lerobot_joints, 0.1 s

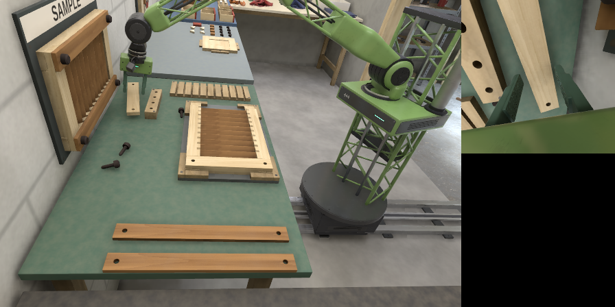R joints 13 60 61 1 50 84, 1111 -244 32, 16 -2 -99, 98 -13 16, 56. Torso joints 608. Base. Camera 1212 856 564, -36 -71 -60, -92 38 11
{"j1.pos": 13.2, "j2.pos": 60.4, "j3.pos": 60.7, "j4.pos": 0.9, "j5.pos": 49.8, "j6.pos": 83.9, "grip.pos": 54, "t1.pos": 607.6, "forward.pos": 0.0, "left.pos": 0.0, "turn_left.pos": 0.0}

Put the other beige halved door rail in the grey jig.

{"j1.pos": 13.2, "j2.pos": 61.4, "j3.pos": 60.4, "j4.pos": 0.9, "j5.pos": 49.1, "j6.pos": 83.9, "grip.pos": 54, "t1.pos": 607.7, "forward.pos": -0.1, "left.pos": 0.0, "turn_left.pos": 0.0}
